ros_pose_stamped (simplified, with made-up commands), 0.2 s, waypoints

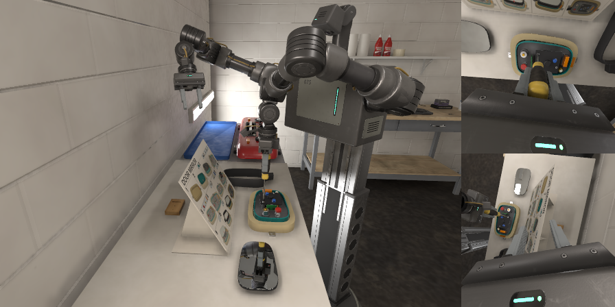R 551 -229 439, 14 51 -85, 97 -26 0, 46. L 355 -33 218, 1 1 -100, -72 -69 -1, 29. Base. Camera 987 677 625, -52 -78 -35, -83 55 0
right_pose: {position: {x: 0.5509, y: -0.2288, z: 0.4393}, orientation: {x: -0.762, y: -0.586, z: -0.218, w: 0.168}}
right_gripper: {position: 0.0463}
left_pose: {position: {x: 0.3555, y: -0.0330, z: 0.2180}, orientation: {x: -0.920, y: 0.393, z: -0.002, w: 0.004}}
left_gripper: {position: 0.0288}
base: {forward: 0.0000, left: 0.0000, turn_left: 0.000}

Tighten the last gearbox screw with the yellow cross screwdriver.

right_pose: {position: {x: 0.5523, y: -0.2292, z: 0.4385}, orientation: {x: -0.762, y: -0.586, z: -0.218, w: 0.168}}
left_pose: {position: {x: 0.3554, y: -0.0334, z: 0.2119}, orientation: {x: -0.770, y: 0.638, z: -0.003, w: 0.003}}
left_gripper: {position: 0.0000}
base: {forward: -0.0002, left: 0.0000, turn_left: 0.000}
